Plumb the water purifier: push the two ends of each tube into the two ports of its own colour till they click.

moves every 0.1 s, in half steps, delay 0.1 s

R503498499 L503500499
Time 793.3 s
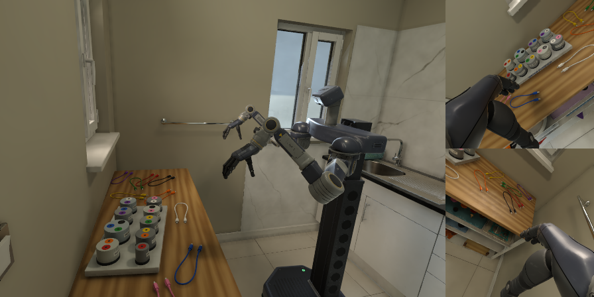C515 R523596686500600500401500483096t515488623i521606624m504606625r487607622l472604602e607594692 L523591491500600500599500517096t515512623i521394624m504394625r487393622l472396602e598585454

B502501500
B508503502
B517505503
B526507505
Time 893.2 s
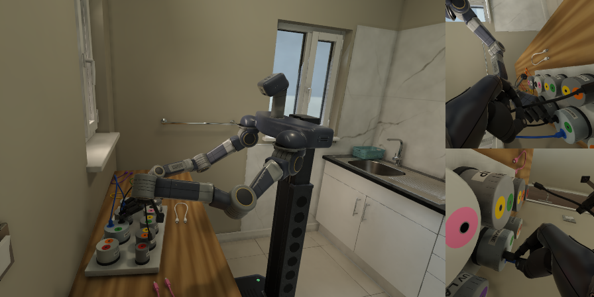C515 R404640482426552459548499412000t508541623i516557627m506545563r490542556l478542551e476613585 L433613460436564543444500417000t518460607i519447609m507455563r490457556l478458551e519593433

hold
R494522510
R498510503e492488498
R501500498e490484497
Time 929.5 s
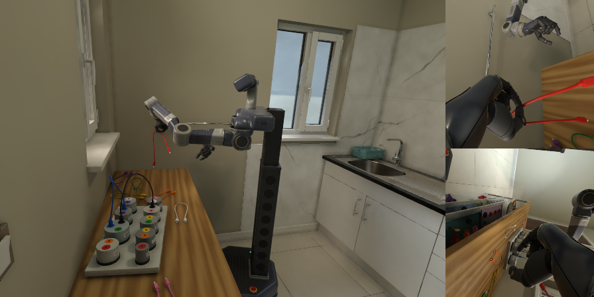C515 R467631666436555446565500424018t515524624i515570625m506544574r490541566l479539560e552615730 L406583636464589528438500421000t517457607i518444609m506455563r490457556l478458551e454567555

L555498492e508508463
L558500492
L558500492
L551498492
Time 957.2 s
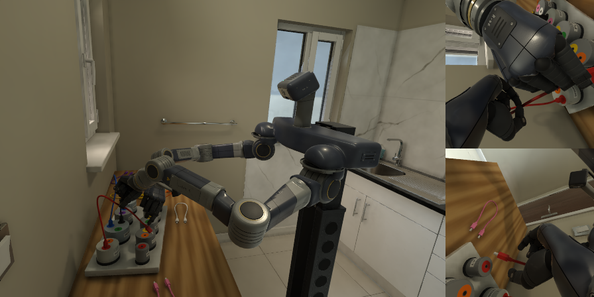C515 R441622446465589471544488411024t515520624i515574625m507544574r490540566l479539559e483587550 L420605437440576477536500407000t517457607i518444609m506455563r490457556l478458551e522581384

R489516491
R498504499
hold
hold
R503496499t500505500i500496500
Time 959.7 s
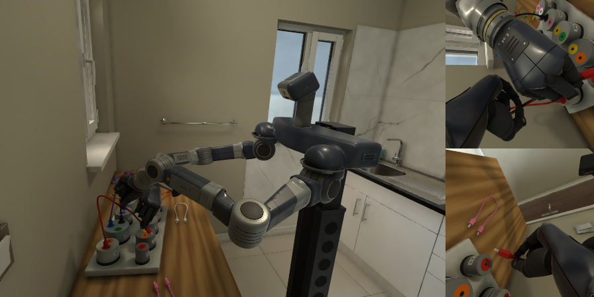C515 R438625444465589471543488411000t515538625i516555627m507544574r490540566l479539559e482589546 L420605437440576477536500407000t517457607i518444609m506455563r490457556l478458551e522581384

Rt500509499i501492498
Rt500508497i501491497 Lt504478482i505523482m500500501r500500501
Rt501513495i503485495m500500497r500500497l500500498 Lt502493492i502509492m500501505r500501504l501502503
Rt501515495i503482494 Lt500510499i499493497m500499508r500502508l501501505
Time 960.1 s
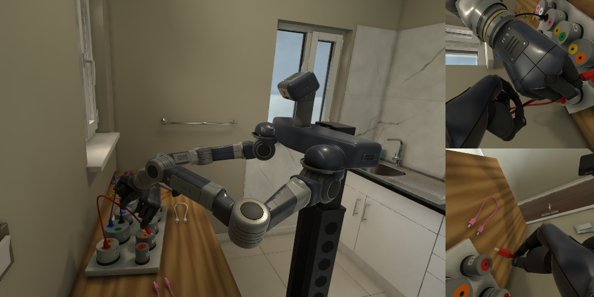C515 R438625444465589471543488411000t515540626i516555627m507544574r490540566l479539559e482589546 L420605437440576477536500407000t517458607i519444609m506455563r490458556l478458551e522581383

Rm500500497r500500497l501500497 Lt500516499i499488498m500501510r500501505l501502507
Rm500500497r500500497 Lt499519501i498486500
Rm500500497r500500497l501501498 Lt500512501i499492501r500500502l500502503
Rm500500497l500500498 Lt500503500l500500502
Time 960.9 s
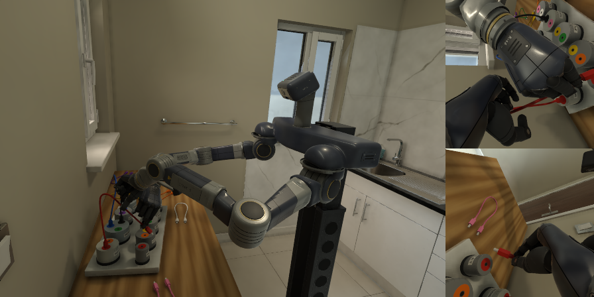C515 R438625444465589471543488411000t516541626i517554626m507544566r490540559l479540554e482590546 L422604437440576477536500407015t517474606i517432607m506457574r490459565l478461559e523581383

Rt501517494i503482493 L544470456
R502502501495494509500t500518494i502481493m500501498r499501499l500501499 L547494435502502501500
R502508501491486520500r499501499l500501499 L552520438500504504500e556530454
R501512505488476530500e514534515 L559544462498508508500e563542458
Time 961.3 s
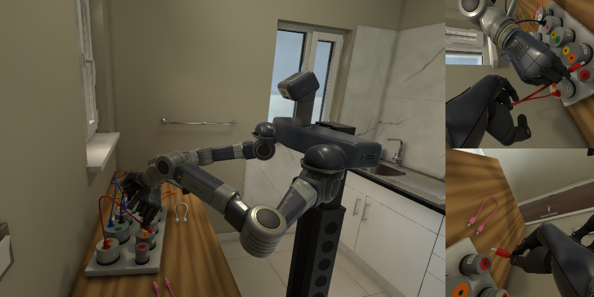C515 R438626444460585466548488413000t515541626i516554626m507545563r490542557l479541552e484592548 L432601426438575478534501406015t517474606i517432607m506457574r490459566l478461559e533583373

R500516507483470538500t501518493r500501499e519544515 L566562497496512511500
R499518509481468542500t501516495i503483494 L571570518495514513500
R498520508481466545500t501514495i503484494r500501499 L571570525495514513500
R498518508483468541500 L562564524496514511500
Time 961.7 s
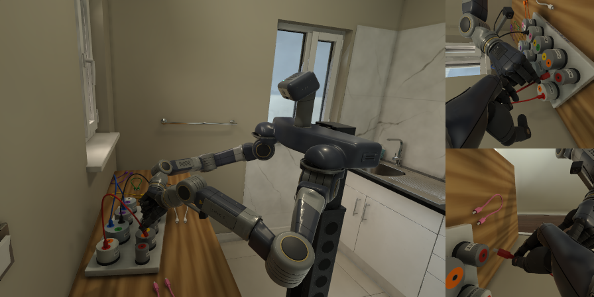C515 R437629444448565445570496429000t515541626i516553626m507545563r490542556l478542551e489603551 L447615427429568482525500403015t517474606i517432607m506457574r490459566l478461559e548596367

R497516505486474533500 L551554520497512510500
R498510503490482522500 L534534513499508506500
hold
L503502502
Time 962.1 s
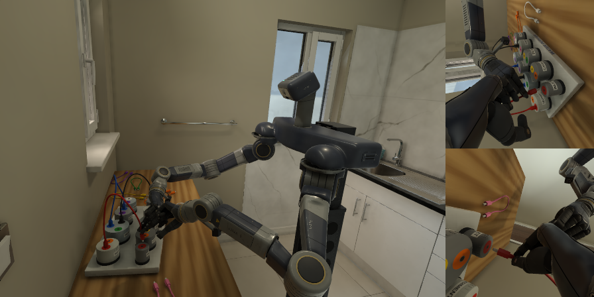C515 R437631444446551433579503439000t516541626i517554626m507545563r490543556l478542551e492609550 L454622430424564486519500402015t517474606i517432607m506457574r490459566l478461559e556604367

hold
hold
R503504502493500505500
R505510503483500509500
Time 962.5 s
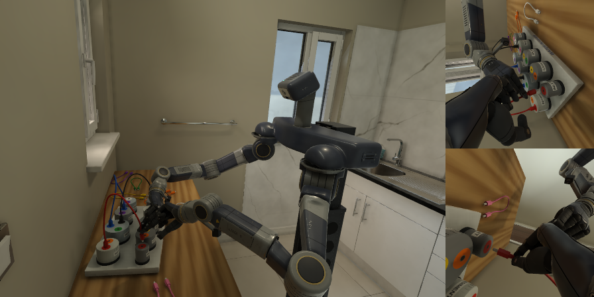C515 R437631444446549432579503439000t516541626i517554626m507545563r490543556l478542551e493610550 L454623430425564486519500402015t517474606i517432607m506457574r490459566l478461559e556604367

R505514503484500507500
R503514502488500505500e514520499
R502508501
hold
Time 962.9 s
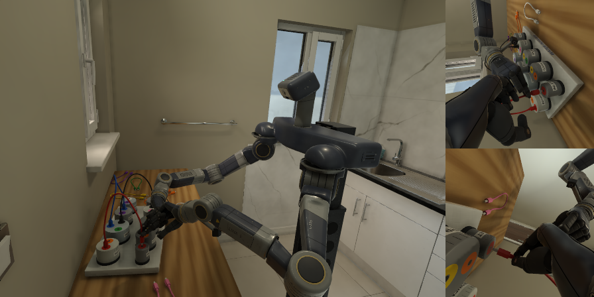C515 R437634445444541428579501439000t516541626i517554626m507545563r490543556l478542551e496615551 L454623430425564486519500402015t517474606i517432607m506457574r490459566l478461559e556604367

hold
hold
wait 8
R503500502
R503506502499500502500
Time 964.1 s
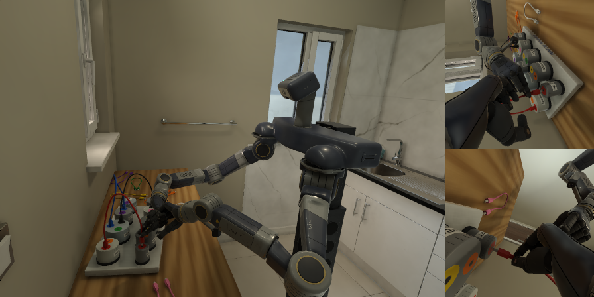C515 R437634445444541428579501439000t516541626i517554626m507545563r490543556l478542551e497616551 L454623430425564486519500402015t517474606i517432607m506457574r490459566l478461559e556604367

R503512499
R503514499
R502512501
R503510502t500516495i502483494
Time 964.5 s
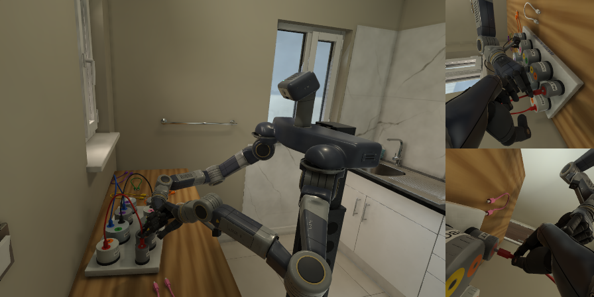C515 R437635444443540428579501439000t516541626i517554626m507545563r490543556l478542551e497617550 L454623430425564486519500402015t517474606i517432607m506457574r490459566l478461559e556604367

Rt501518494i503481493
R502508501t501520492i503479491
Rt502523491i505476490
Rt502526489i505473488
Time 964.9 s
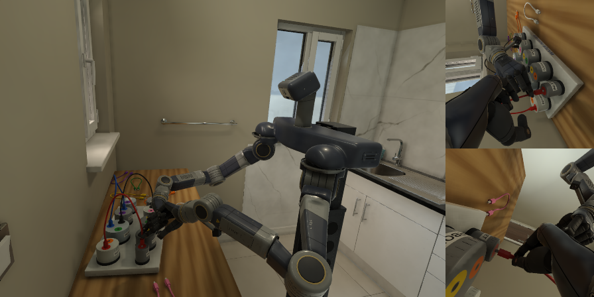C515 R437636445443540428579501438000t515541626i516553626m507545563r490543556l478542551e498617550 L454623430425564486519500402015t517474606i517432607m506457574r490459566l478461559e556604367

R501514503t502527489i505472487
R501520503
R501522503
R501526503501500498500
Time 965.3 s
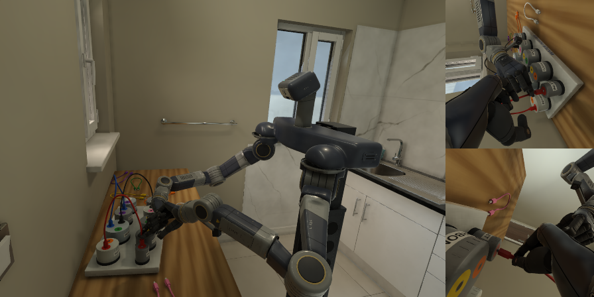C515 R437637445443539428579501438000t515542625i516552626m507545563r490543556l478542551e498618550 L454622430425564486519500402015t517474606i517432607m506457574r490459566l478461559e556604367

R501526503
hold
hold
R502530501
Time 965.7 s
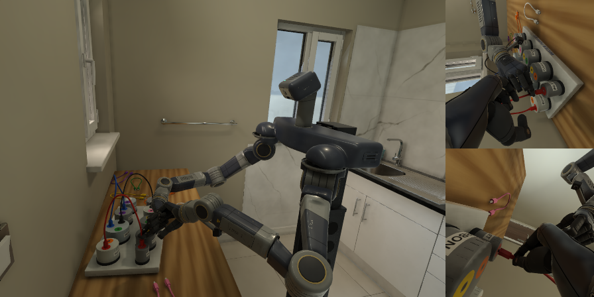C515 R437637445443538427579500438000t514542625i516553626m507545563r490543556l478542551e499619549 L454622430425564485519500402015t517474606i517432607m506457574r490459566l478461559e556604367

R502538501
R498538503
R495538509
R490532510
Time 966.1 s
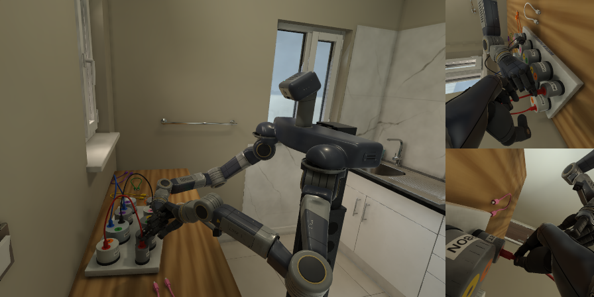C515 R437640445443538427579500439000t508544624i516554626m507545563r490543556l478542551e499620549 L454622430425564486519500402015t517474606i517432607m506457574r490459566l478461559e556604367

R486530513
R486528513
R487528511
hold
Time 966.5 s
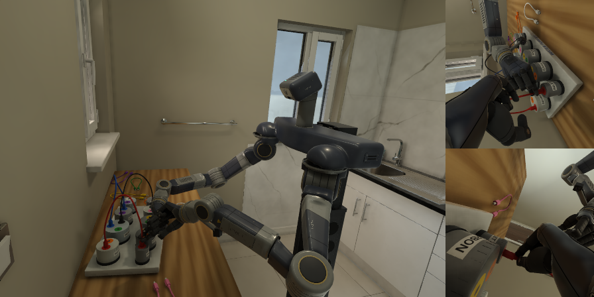C515 R437640445444538427579500439000t507545624i516556627m506545563r490543556l478542551e499620548 L454622430425564486519500402015t517474606i517432607m506457574r490459566l478461559e556604367

hold
R493518508
R498508503
R503500499e496492507
R505492499e493490508
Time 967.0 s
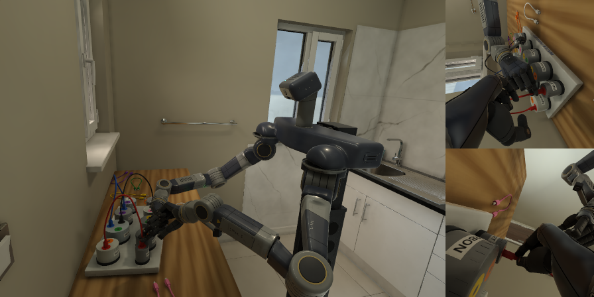C515 R437640445444539427579500439000t507545624i516555627m506545563r490543556l478542551e499619548 L454623430425564486519500402015t517474606i517432607m506457574r490459566l478461559e555604367

R504492500
hold
R503496502
hold
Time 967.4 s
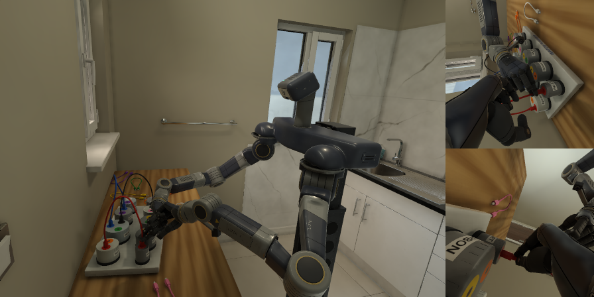C515 R437639445444540428579500438000t509545624i517554626m507545563r490543556l478542551e498618550 L453623430425564486519500402015t517474606i517432607m506457574r490459566l478461559e556604367

Le498490496
Le494466487
Le494444478
Le492432477
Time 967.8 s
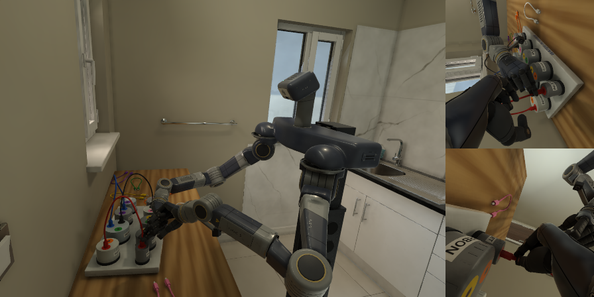C515 R437639445444540428579500438000t509545624i517554626m507545563r490543556l478542551e499618550 L454623430425564485519500402015t517474606i517432607m506457574r490459566l478461559e555601366

Le491428479
Le488426484
Le487428490
Le486436496
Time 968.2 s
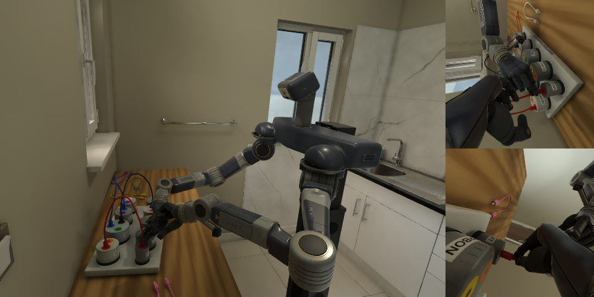C515 R437639445444540428579500438000t509545624i517554626m507545563r490543556l478542551e499619550 L454623430425564485519500402015t517474606i517432607m506457574r490459566l478461559e554585361

Le492460498
L503500502
hold
hold
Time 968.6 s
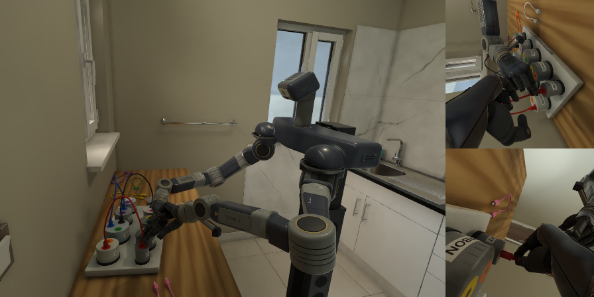C515 R437639445444540428579500438000t509545624i517554626m507545563r490543556l478542551e499618550 L454623430425564486519500402015t517474606i517432607m506457574r490459566l478461559e552576360

Rt508519492i504476489m500500501r500500501 Lt500499500i500502500
Rt507503498i501491496m500501503r500499504l500499501 Lt501490497i502509497m500500498r500500498l501500499
Rt506485500i498512500m500497507r500498509l501498506 Lt500498499i500502499m500500501r500501500l501500500
Rt506479500i498516499m500498510r500499506l501498505 Lt501489496i502510496m500500498r500500498l501500499
Rt506479500i498517499l500499504 Lt500503502i499497502m500500501r500500501l500500501
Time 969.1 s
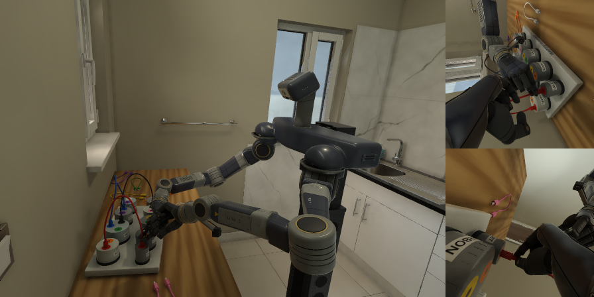C515 R437639445443540428579500438000t512538624i516558626m507544567r490541562l479540554e498618550 L454623430425564486519500402007t518469605i518437606m506457573r490460565l479461559e552576360

Rt502487500i499510499r500500502l500500502 Lr500500501
Rt500496500i500503500m500500502
Rr500500502l500500502
R506498506r500500502 L501482503502492497500
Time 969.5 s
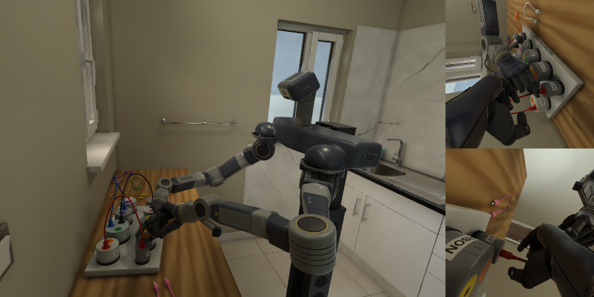C515 R437639445443540428579501438020t516522624i515571625m507543574r490541564l478539557e499618550 L454623430425564486519500402010t518471606i518435607m506457574r490460566l479461560e552576360

R513492517r500499501l500500502 L501452503505480487500
R522488526r500499501e506504510 L500420504509468477500e471446511
R527486534l501500501e520506530 L497398505511460472500e461420519
R530486540e522508538 L503398495514454471500e469416521
